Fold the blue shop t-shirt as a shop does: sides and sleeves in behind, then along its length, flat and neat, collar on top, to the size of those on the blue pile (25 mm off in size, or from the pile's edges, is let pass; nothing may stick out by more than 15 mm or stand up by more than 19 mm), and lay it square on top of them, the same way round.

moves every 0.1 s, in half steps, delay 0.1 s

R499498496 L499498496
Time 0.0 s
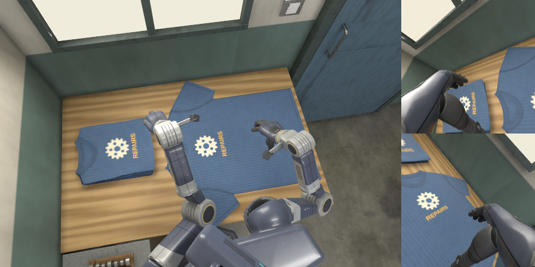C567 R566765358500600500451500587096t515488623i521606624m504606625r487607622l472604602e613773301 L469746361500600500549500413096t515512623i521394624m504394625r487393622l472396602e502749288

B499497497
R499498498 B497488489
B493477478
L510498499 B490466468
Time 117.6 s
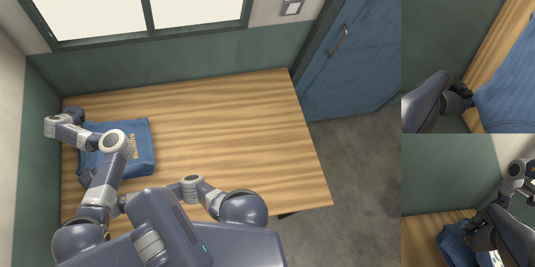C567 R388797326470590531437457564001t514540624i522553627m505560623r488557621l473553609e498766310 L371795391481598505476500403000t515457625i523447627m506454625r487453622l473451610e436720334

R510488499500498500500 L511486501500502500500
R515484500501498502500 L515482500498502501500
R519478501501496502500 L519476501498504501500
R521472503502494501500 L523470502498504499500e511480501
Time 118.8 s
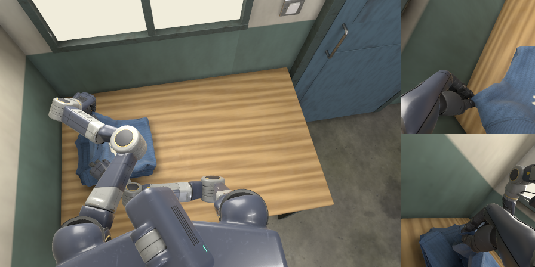C567 R405778329461587529431451553001t514540624i522553627m505560623r488557620l473553609e516773311 L389775395482598500465494407000t515457625i523447627m506454625r487453622l473451610e448709332

R547462506505490503500 L548462510496510499500
R547464506503490503500e544506493 L550462508496510499500e517478494
R548464508501490504500 L550462510496508499500e517478494
R550464508502490506500 L550462510498508499500e515480494
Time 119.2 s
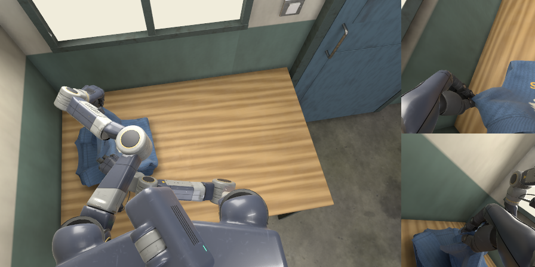C567 R415769331456585529428447546001t514540624i522553627m505560623r488557620l473553609e525775309 L399766398483598497458490410000t515457625i523447627m506454625r487453622l473451610e454705331

R550464508503490505500 L554464509499510496500e518482491
R551464507503490503500 L554462511499510498500e516480492
R553464507503488503500 L554462511498508499500
R556466508503488503500 L554464511499508496500
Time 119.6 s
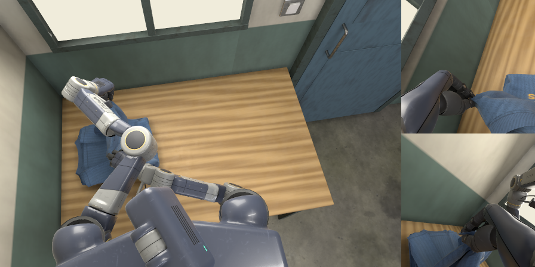C567 R426761333450583526427444539001t514541624i522553627m505560623r488556620l473553609e535777305 L411759400484599497452490413000t515457625i523447627m506454625r487453622l473451610e458700328

R556470510502490506500 L557468512499510498500
R554474509502490506500 L557472512499510498500
R554480509503488503500e546494486 L556478510499510498500
R554488509503488503500e550492487 L554486511499508496500
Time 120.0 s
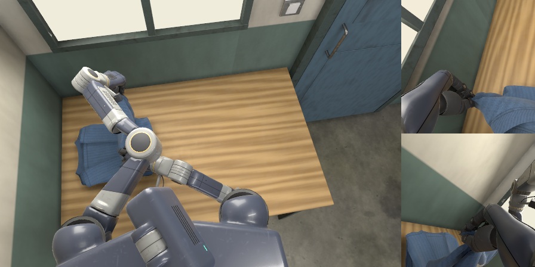C567 R438755335444580524427440531001t514541624i522553627m505560623r488556620l473553609e543778299 L424752403485599498446490417000t515457625i523447627m506454625r487453622l473451610e462698326

R552498509501492502500 L554498509499506496500
R550506508499496498500 L550508508501506496500i495526487
R545516507499496496500 L546514509501506496500e507504496
R541522506 L541520508501504496500e504504499
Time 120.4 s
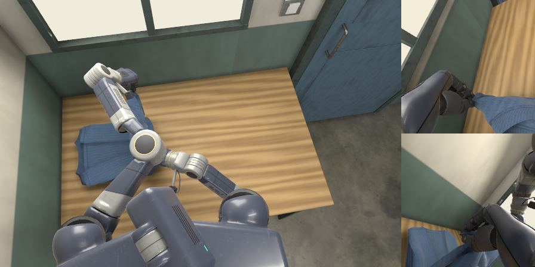C567 R449755337443579521426439527001t514541624i522553627m505560623r488556620l473553609e553777295 L435753406488599498441491420000t515456625i523447627m506454625r487453622l473451610e465698325

R536524505497498497500 L534522506501504496500
R530524503 L530522503
R521520503499498496500 L523518502501502498500
R517516502 L519516501
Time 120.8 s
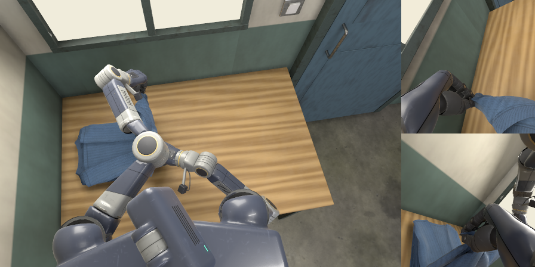C567 R457760339444580519424440526001t514541624i522553627m505560623r488556620l473553609e562775290 L443757408490599498439492421000t515456625i523447627m506454625r487453622l473451610e467700324

R510512499 L511510501
R506506498 L506504498499500498500
R503502497
L499500496
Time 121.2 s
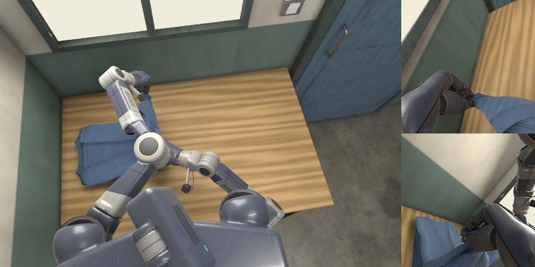C567 R459762339444581519424441526001t514541624i522553627m505560623r488556620l473553609e566773289 L446760408491600498439493421000t515456625i523447627m506454625r487453622l473451610e468701324

hold
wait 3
R497500497 L496498499
R495500495 L495498497
hold
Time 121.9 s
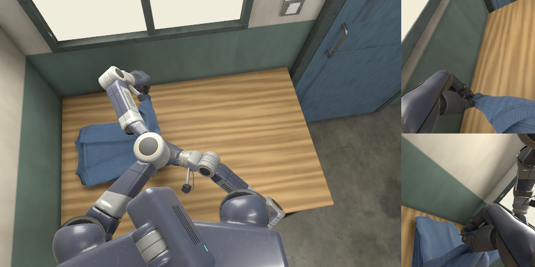C567 R459762339444581519423441526001t514541624i522553627m505560623r488556620l473553609e567773289 L445760408491600498439493421000t515456625i523447627m506454625r487453622l473451610e467702324

hold
hold
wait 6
B500496500
B500486500
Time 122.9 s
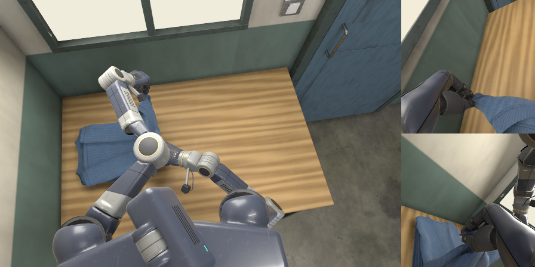C567 R458762339444581519423441526001t514541624i522553627m505560623r488556620l473553609e566773289 L445760408491600498439493421000t515456625i523447627m506454625r487453622l473451610e467702324

B500472500
B500460499
B499451499
B499449499
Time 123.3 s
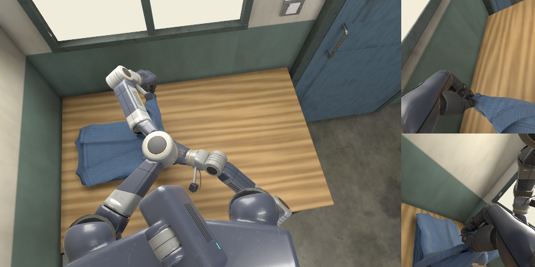C567 R471763341445581519423441526001t514541624i522553627m505560623r488556620l473553609e583773292 L458760410492600498438494421000t515456625i523447627m506454625r487453622l473451610e484702326

B499452499
B500460499
B500471500
B500486500
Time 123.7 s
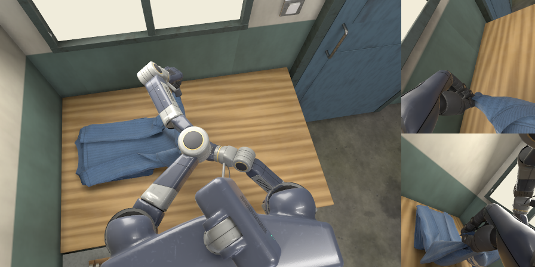C567 R491762344444581519424441526001t514541624i522553627m505560623r488556620l473553609e598773294 L479760413491600498438493422000t515456625i523447627m506454625r487453622l473451610e499702329

hold
hold
hold
hold
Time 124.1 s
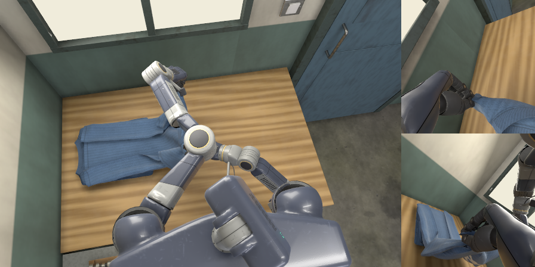C567 R493763344444581519423441526001t514541624i522553627m505560623r488556620l473553609e601773295 L480760414492600498438493421000t515456625i523447627m506454625r487453622l473451610e502701329

hold
hold
hold
L495500497
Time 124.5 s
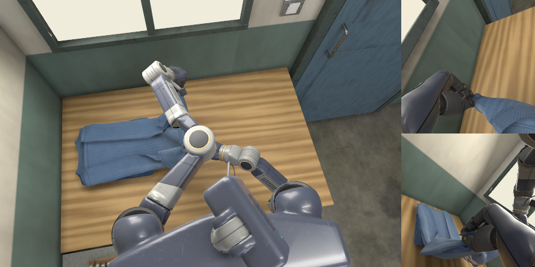C567 R494762345444581519424441526001t514541624i522553627m505560623r488556620l473553609e601773294 L481760414491600498438493422000t515456625i523447627m506454625r487453622l473451610e503702329

hold
hold
R499504498 L501502498
R499516498e501516502 L501514498e498518501
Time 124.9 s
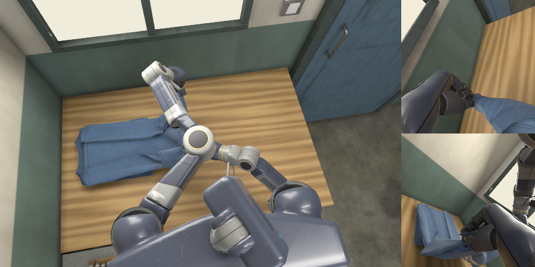C567 R494763344444581519424441526001t514541624i522553627m505560623r488556620l473553609e601773294 L481760414491600498438493422000t515456625i523447627m506454625r487453622l473451610e503702329

R499532498e499534502 L499530496e496534501
R499544498e502542499 L497544497e497544503
R499548496e505538497 L498548499e497546503
R499544496e504538499 L499544498e497544503
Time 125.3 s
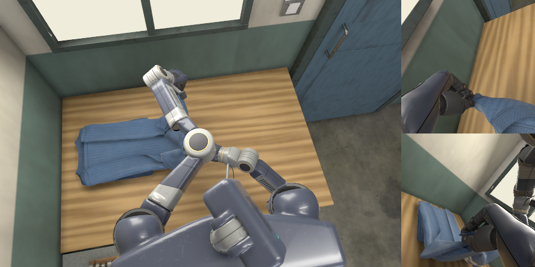C567 R494771344444581519424441526001t514541624i522553627m505560623r488556620l473553609e602780294 L481768414491600498438493422000t515456625i523447627m506454625r487453622l473451610e503710329

R499540498e500540500 L499538498e499542502
R499538496e499540502 L499536498e498540501
R499536496e499540502 L499536496e498540501
R499536496e499540502 L499536496e498540501
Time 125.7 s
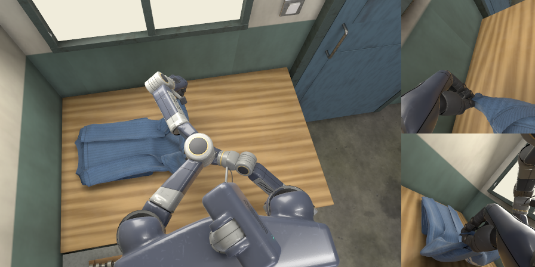C567 R494780344444581519424441526001t514541624i522553627m505560623r488556620l473553609e602789294 L481777414491600498438493422000t515456625i523447627m506454625r487453622l473451610e503719329

R499538498e498540501 L499536498e497540503
R499532498e497542503 L499530498e497536503
R499516498e493534506 L498516499e496524501
hold
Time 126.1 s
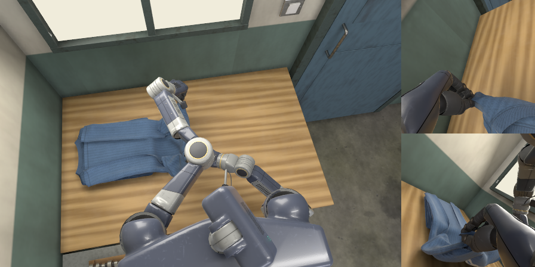C567 R494788344444581519424441526001t514541624i522553627m505560623r488556620l473553609e601798294 L481785414491600498438493422000t515456625i523447627m506454625r487453622l473451610e503727329

R499500496
R499500496
hold
hold
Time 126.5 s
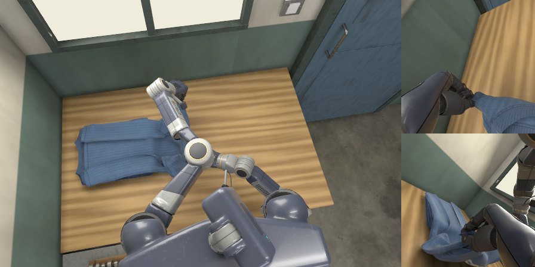C567 R494787344444581519424441526001t514541624i522553627m505560623r488556620l473553609e601798294 L481785414491600498438493422000t515456625i523447627m506454625r487453622l473451610e503726329

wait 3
R497500497 L497498497 B500499500
R493500496 L493498496 B500497500
R491500496 L490498494 B500495500
R488500495 L488500495 B500494500
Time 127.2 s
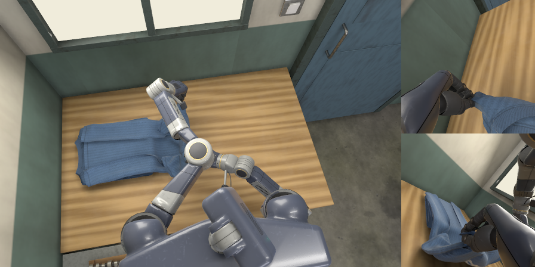C567 R493788344444581519423441526001t514541624i522553627m505560623r488556620l473553609e601798295 L481785414491600498438493422000t515456625i523447627m506454625r487453622l473451610e503726330

R484498494 L484500496 B501492500
R480498493 L480498493 B501490501
R476500494 L476498494 B501488501
R475500492 L475498492 B501487500
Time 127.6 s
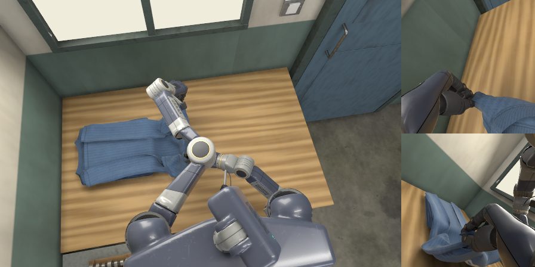C567 R493788344444581519423441526001t514541624i522553627m505560623r488556620l473553609e600801297 L480785414491600498438493422000t515456625i523447627m506454625r487453622l473451610e506726332

R473498491 L473498491 B501486500
R473498491 L471500493 B500485501
R471500491 L469500492 B500484501
R471500491 L470498489 B501484501
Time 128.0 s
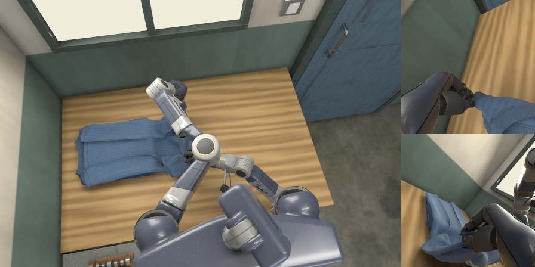C567 R493787344444581519423441526001t514541624i522553627m505560623r488556620l473553609e599803298 L480785414491600498439493421000t515456625i523447627m506454625r487453622l473451610e510727334

R471498491 L471498491e484496508 B501484500
R469498492 L472500495e482492509 B501485500
R471500491 L473498492 B501486501
R473500492 L473498491500502500500 B501487501
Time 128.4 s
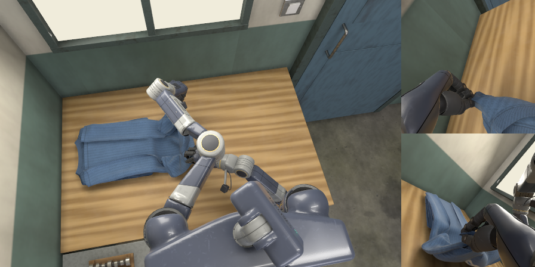C567 R493787344444581519423441526001t514541624i522553627m505560623r488556620l473553609e600804302 L481785414491600498439493421000t515456625i523447627m506454625r487453622l473451610e513725337

R475498492 L475498492 B501487500
R480498493500502500500 L480498493 B500489500
R484500494 L482498494 B500490501
R486500493 L484498494 B500492501
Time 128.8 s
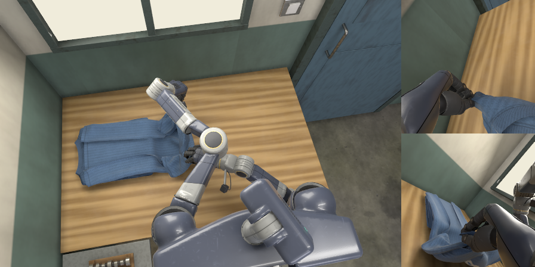C567 R493788344445581519423441526001t514541624i522553627m505560623r488556620l473553609e602804305 L481785414491600498438493422000t515456625i523447627m506454625r487453622l473451610e515726339

R488498495 L488498495 B501494500
R491498498 L493500498 B501497500
hold
hold
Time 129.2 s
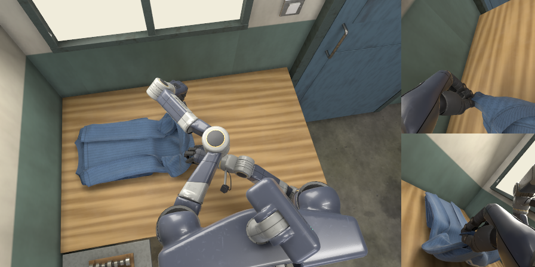C567 R494787344444581519423441526001t514541624i522553627m505560623r488556620l473553609e603804308 L481785414491600498438493422000t515456625i523447627m506454625r487453622l473451610e516726340

hold
hold
L501498498
hold
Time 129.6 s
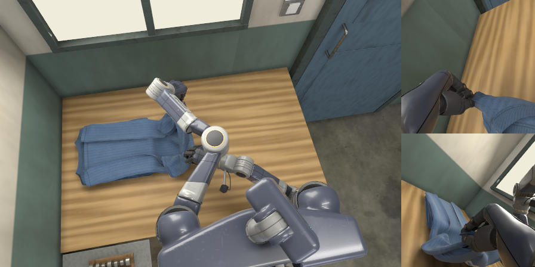C567 R493787344444581519423441526001t514541624i522553627m505560623r488556620l473553609e603804308 L480785414491600498438493422000t515456625i523447627m506454625r487453622l473451610e516726340

hold
R501500498 L501500498
R504502499 L504502499501500502500
R508508498501498502500 L510506499499500504500
R512512499501496502500 L515510500500498506500
